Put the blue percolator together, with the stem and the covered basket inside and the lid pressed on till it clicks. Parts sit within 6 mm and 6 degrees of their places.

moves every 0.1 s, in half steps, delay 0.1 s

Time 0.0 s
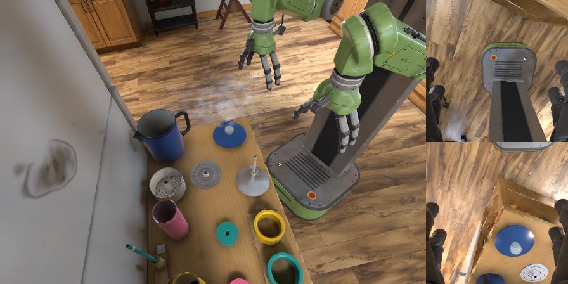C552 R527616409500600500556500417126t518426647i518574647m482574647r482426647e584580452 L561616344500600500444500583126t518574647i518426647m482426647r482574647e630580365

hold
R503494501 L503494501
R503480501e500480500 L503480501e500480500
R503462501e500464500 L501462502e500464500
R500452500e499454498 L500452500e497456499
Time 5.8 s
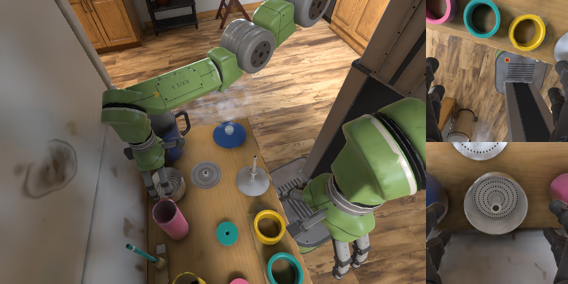C552 R450632324500600500518500402118t518433647i518567647m482567647r482433647e512568370 L536607279500600500458500591126t518574647i518426647m482426647r482574647e600569315

hold
hold
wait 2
R504496504 L502496504
hold
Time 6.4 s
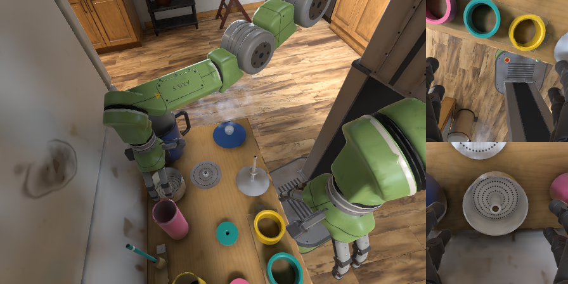C552 R450633324500600499518499402118t518433647i518567647m482567647r482433647e512568370 L536607279500600500458500591126t518574647i518426647m482426647r482574647e600569314

hold
hold
R499516503t500502500i500499500m500499500r500501500
R496534502t500509502i500487503m500487503r500513503
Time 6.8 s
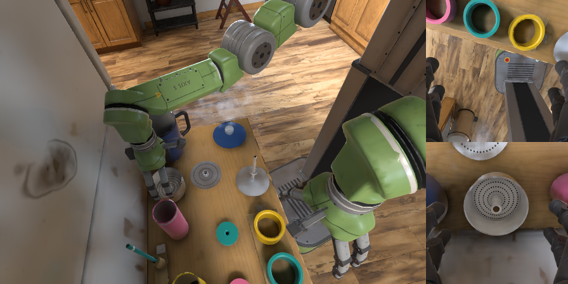C552 R450633325500600499518499402118t518433647i518567647m482567647r482433647e513569370 L536607279500600500458500591126t518574647i518426647m482426647r482574647e600569315

R496550502t500502500i500498500m500498500r500502500
R496552502500502500500t500506501i500490502m500490502r500510502
R499546503t500515501i500477501m500477501r500523501
R501532502t500499500i500499500m500499500r500501500
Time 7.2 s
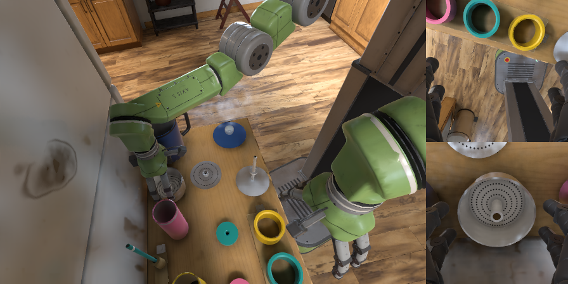C552 R449642325501600500518500402106t518438648i518560648m482560648r482440648e511569369 L536607279500600500458500591126t518574647i518426647m482426647r482574647e600569315

R503516501t500494499i500510498m500510498r500491498
Rt500491498i500512497m500514497r500489497
Rt500496499i500508498m500508498r500493498
Rt500499499i500502499m500502499
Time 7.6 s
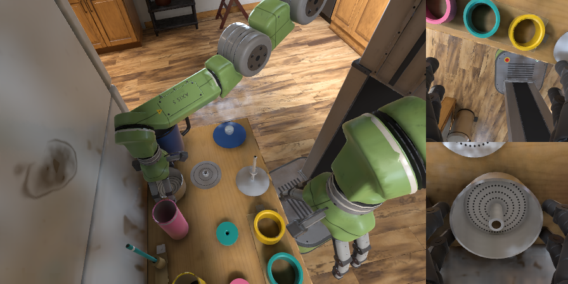C552 R449646325500600500517500401108t519437647i518562647m482562647r482439647e510569369 L536607279500600500458500591126t518574647i518426647m482426647r482574647e600569315

Rt500509500i500497500m500497500r500503500
R504498503i500494500m500495500r500506500
Rt500505500m500495500
Ri500494500m500495500r500506500
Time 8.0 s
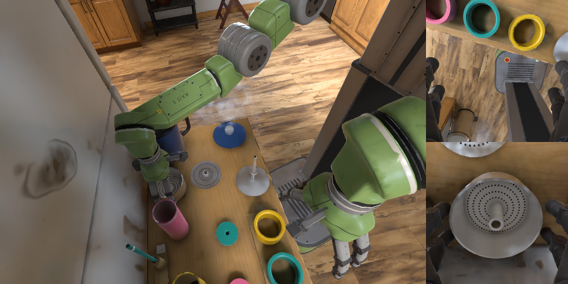C552 R449646325500600500517500401103t519443647i518561646m482561647r482439646e511569369 L536607279500600500458500591126t518574647i518426647m482426647r482574647e600569315

Ri500494500m500495500r500506500
R501498502i500494500m500495500r500506500
Rt500502500i500494500m500495500r500506500
Rt500503500i500499500m500495500r500501500
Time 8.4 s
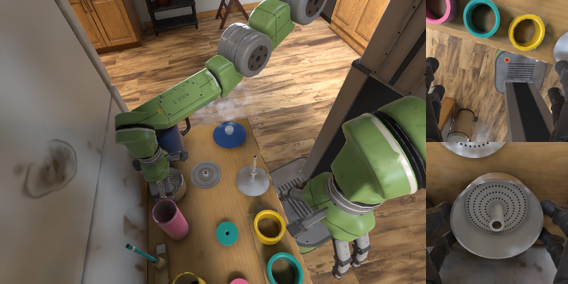C552 R449646325500600500517500401096t518443647i518555646m482556646r482445646e511570369 L536607279500600500458500591126t518574647i518426647m482426647r482574647e600569315

Rt500504499m500494500
Rt500502500i500493501m500494501r500507501
Rt500509501i500481501m500484501r500519501
Rt500517501i500471499m500474499r500529499
R503494501t500519500i500470498m500472498r500531498
R503478501
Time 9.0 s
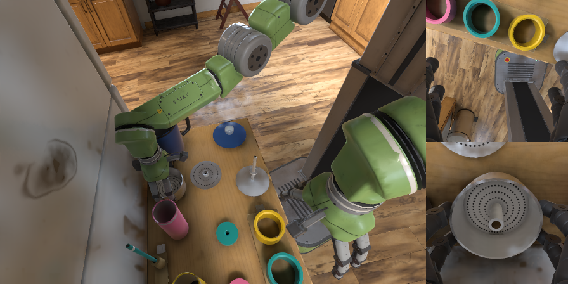C552 R449646325500600500517500401091t519446647i518553647m482551647r482447646e511570369 L536607279500600500458500591126t518574647i518426647m482426647r482574647e600569315

R501458502
R504432503
R508414503
R517400503
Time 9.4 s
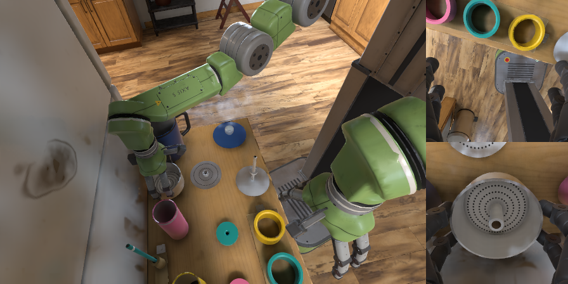C552 R449636325500600499517499401090t519446647i518553647m482551647r482447647e512569370 L536607279500600500458500591126t518574647i518426647m482426647r482574647e600569315

R529398504
R547402504
R563410505502500499500
R581428506
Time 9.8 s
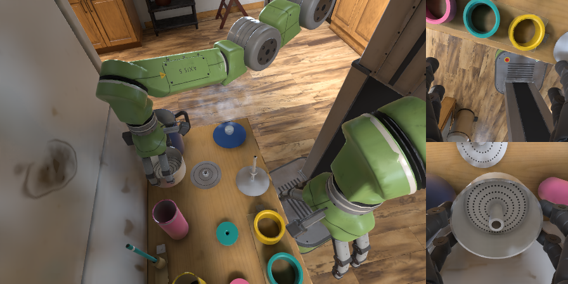C552 R456617325499600499517499401090t519446647i518553647m482551647r482447647e516567371 L536607279500600500458500591126t518574647i518426647m482426647r482574647e600569315

R597446505
R606466505
R610480505
R611492507
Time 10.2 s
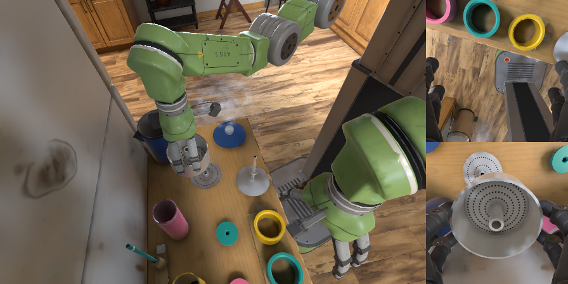C552 R475607326499600499517499401090t519446647i518553647m482551647r482447647e528568375 L536607279500600500458500591126t518574647i518426647m482426647r482574647e600569314

R611498507
R611502507
R611502507
R602504507
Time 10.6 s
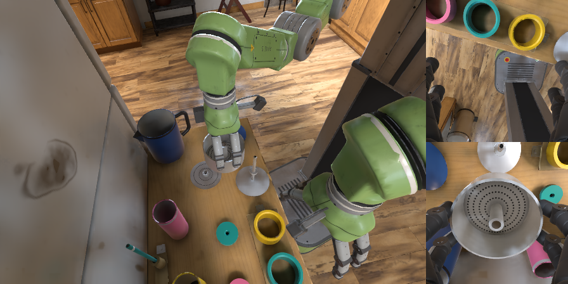C552 R494606327499600499517500401090t519446647i518553647m482551647r482447647e542571382 L536607279500600500458500591126t518574647i518426647m482426647r482574647e600569314

R589506507
R565508505
R545510505
R523508502
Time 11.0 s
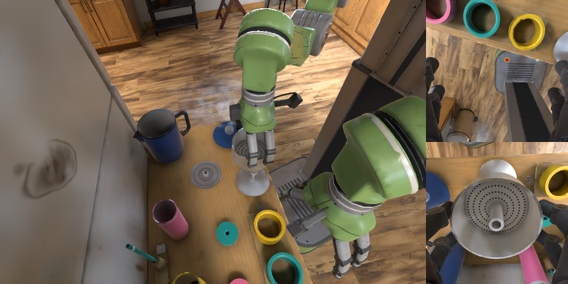C552 R513607328499600500517500401090t519446647i518553647m482551647r482447647e552573388 L536607279500600500458500591126t518574647i518426647m482426647r482574647e600569314

R510504502
hold
hold
R502510504
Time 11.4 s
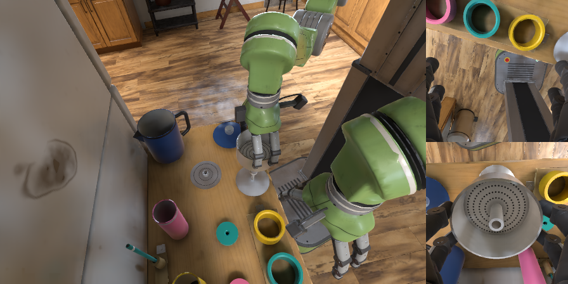C552 R515608328500600500517500401090t519446647i518553647m482551647r482447647e553573389 L536607279500600500458500591126t518574647i518426647m482426647r482574647e600569314

R501520502
R499528503e502514504
R499532503e504510507
R501546502e507516510
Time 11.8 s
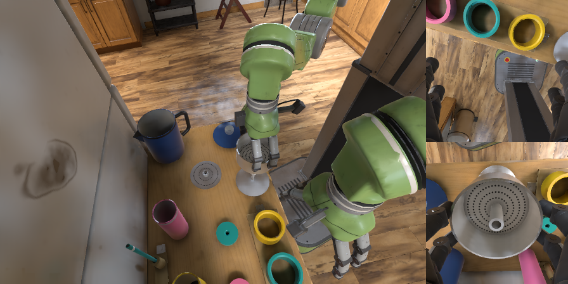C552 R515612328500600500517500401090t519446647i518553647m482551647r482447647e553576389 L536607279500600500458500591126t518574647i518426647m482426647r482574647e600569314

R503558501e507520510
R503560501
R501556502
R501544502t499518500i501471498m501473498r501530498
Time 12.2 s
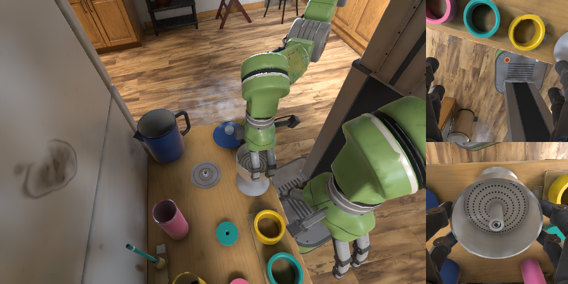C552 R515624328500600500517500401090t519446647i518553647m482551647r482447647e554579391 L536607279500600500458500591126t518574647i518426647m482426647r482574647e600570314

R501530502i501471498m501473498r501530498
R503516501i501471498m501473498r501530498
Ri501471498m501473498r501530498
Ri501471498m501473498r501530498
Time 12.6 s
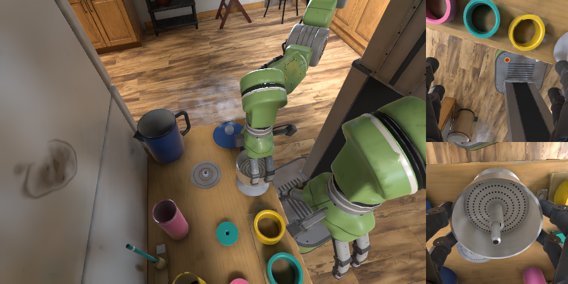C552 R515630328500600500517500401090t519446647i518553647m482551647r482447647e555583392 L536607279500600500458500591126t518574647i518426647m482426647r482574647e600570314

R502498504i501471498m501473498r501530498
Rt499514500i501478499m501479499r501523499
Rt500505500i500492500m500493500r500508500
Rt500499500i500501500m500501500r500499500
Rt500499500i500501500m500501500r500499500
Rt500498500i500502500m500502500r500498500
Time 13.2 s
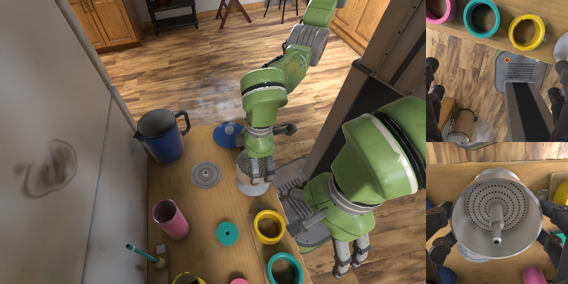C552 R515630328500600500517500401093t519445647i518554646m482553647r482445646e555583392 L536607279500600500458500591126t518574647i518426647m482426647r482574647e600570314

Rt500498500i500502500m500502500r500498500
Rt500495500i500505500m500506500r500495500
Rt499495500i500506500m500507500r500494500
Ri500504500r500496500
Ri500502500
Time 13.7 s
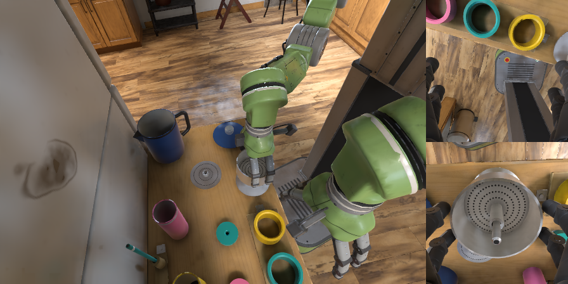C552 R515630328500600500517500401105t519439647i518560647m482560647r482440646e555583392 L536607279500600500458500591126t518574647i518426647m482426647r482574647e600570314

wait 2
R501498502t500501500
R501486502
R501474502
R501462502
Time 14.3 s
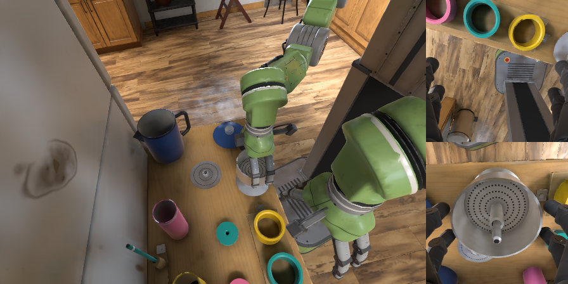C552 R515629328500600500517500401106t518439647i518561647m482561647r482439646e555583392 L536607279500600500458500591126t518574647i518426647m482426647r482574647e600570314

R503458501
R503462501
R501472502
R501486502
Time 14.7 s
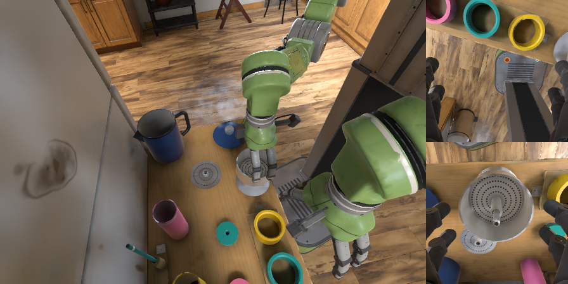C552 R515621328500600500517500401105t518439647i518561647m482561647r482439646e554579391 L536607279500600500458500591126t518574647i518426647m482426647r482574647e600570314

hold
hold
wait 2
R505498502t500505500i500495500m500495500r500506500
R508498503t500511500i500489500m500489500r500512500
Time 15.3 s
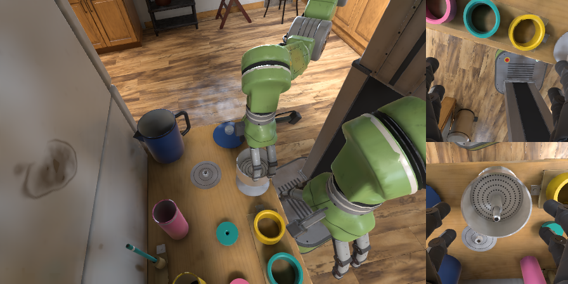C552 R515620328500600500517500401105t518439647i518561647m482561647r482439646e554578391 L536607279500600500458500591126t518574647i518426647m482426647r482574647e600570314

R511498504t500511500i500488500m500488500r500512500
R511498504t500508500i500488500m500488500r500512500
R510498502t500504500i500488500m500488500r500512500
R508500503500498500500t500504500i500488500m500488500r500512500
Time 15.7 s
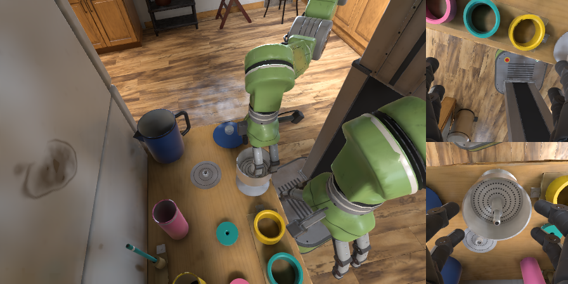C552 R516619328500600500517500401082t518451647i518549647m482549647r482452646e555578391 L536607279500600500458500591126t518574647i518426647m482426647r482574647e600570314

R508500503t500505500i500488500m500488500r500512500
R508500503t500508500i500488500m500488500r500512500
R508498503t500509500i500488500m500488500r500512500
R508500503t500511500i500488500m500488500r500512500
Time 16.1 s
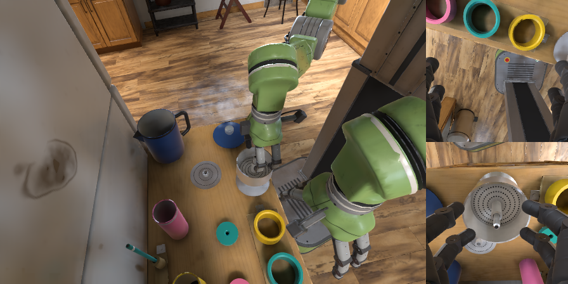C552 R518619328500600500518500402061t518457647i518535647m482535647r482466647e556579392 L536607279500600500458500591126t518574647i518426647m482426647r482574647e600570314

R506500504t500512500i500488500m500488500r500512500
R506500504t500512500i500490500m500490500r500506500
R505500502t500512500i500495500m500495500r500505500
R505502502t500509500i500499500m500499500r500501500
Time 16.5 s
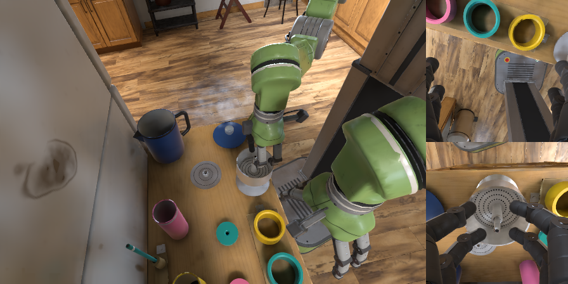C552 R519620329500600500518500402033t518471647i518521647m482521647r482479647e556579393 L536607279500600500458500591126t518574647i518426647m482426647r482574647e600570314

Rt500504499i500492498m500492498r500509498
R504502503t500502500i500498500m500498500r500502500
R501504502t500503499i500497499m500497499r500503499
R501504502t500510497i500490496m500490496r500510496
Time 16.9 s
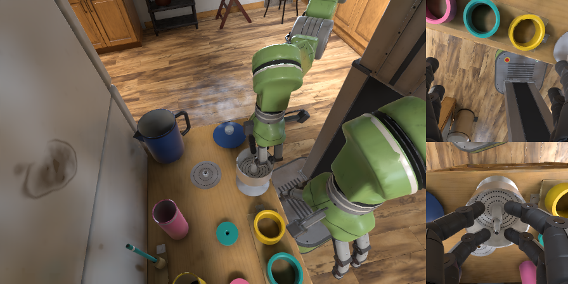C552 R519620329500600500518500402020t518479646i518516646m482516646r482484646e556579393 L536607279500600500458500591126t518574647i518426647m482426647r482574647e600570314

R501504502t500501500i500501500m500501500r500499500
R503504501t500504499i500494498m500494498r500506498
R503504501t500497502i500507503m500507503r500493503
R501504502i500505502m500505502r500495502
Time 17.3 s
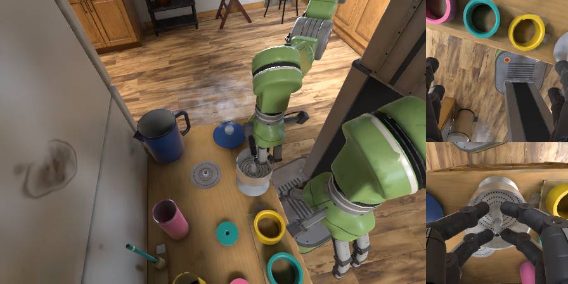C552 R520621329500600500518500402012t518484645i518512645m482512645r482487645e556580393 L536607279500600500458500591126t518574647i518426647m482426647r482574647e600570314

R501504502r500494502
R501504502r500498500
hold
R501502502
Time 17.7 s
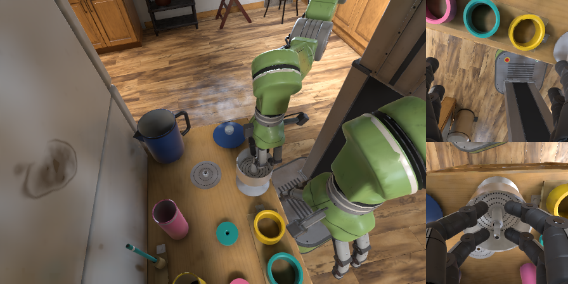C552 R520622329500600500518500402017t518483647i518516647m482517647r482483647e557580393 L536607279500600500458500591126t518574647i518426647m482426647r482574647e600570314

hold
hold
hold
Rt500505500i500495500m500495500r500504500
hold
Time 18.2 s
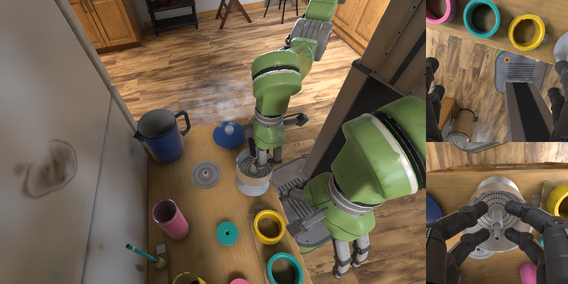C552 R519623329500600500518500402017t518483647i518517647m482517647r482483646e557581393 L536607279500600500458500591126t518574647i518426647m482426647r482574647e600570314

Rt500505500i500495500m500495500
Rt500505500i500495500m500495500r500504500
Rt500505500i500495500m500495500r500504500
Rt500505500i500495500m500495500r500504501
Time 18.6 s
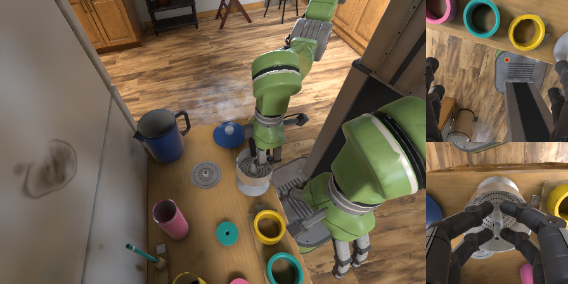C552 R520623329500600500518500402004t518490647i518510647m482511647r482487646e557581393 L536607279500600500458500591126t518574647i518426647m482426647r482574647e600570314

Rt500505500i500495500m500499499r500499500
Rt500502498i500496498m500494497r500504498
Rt500505497i500491495m500489495r500510495
Ri500492495r500510496
Rt500502499i500497498m500495498r500505498
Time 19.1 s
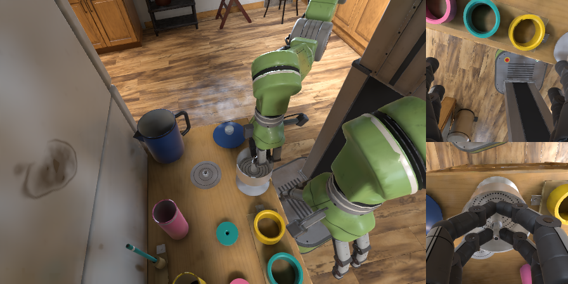C552 R520623329500600500518500402000t518494646i518506646m482509646r482488646e557581393 L536607279500600500458500591126t518574647i518426647m482426647r482574647e600570314

Ri500498499
hold
R501494502
R498486501
R494478501
R489470501
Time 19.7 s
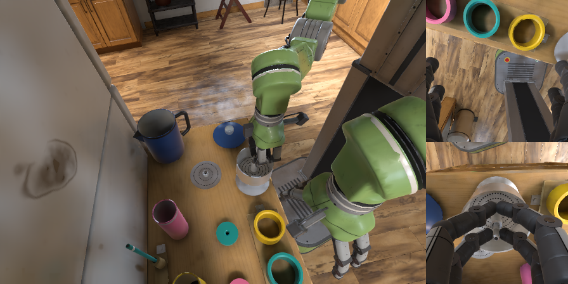C552 R519622329500600500518500402000t518493646i518507646m482509646r482488646e556580393 L536607279500600500458500591126t518574647i518426647m482426647r482574647e600570314

R480464501
R469456500
R457450499
R445444498
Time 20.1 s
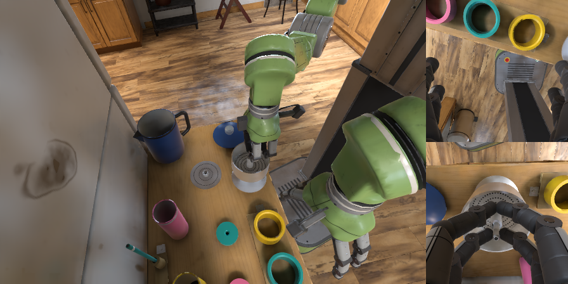C552 R515615329500600500518500402000t518493646i518507646m482509646r482488646e554576391 L536607279500600500458500591126t518574647i518426647m482426647r482574647e600570314

R433442495
R421444495
R413444496
R409444496
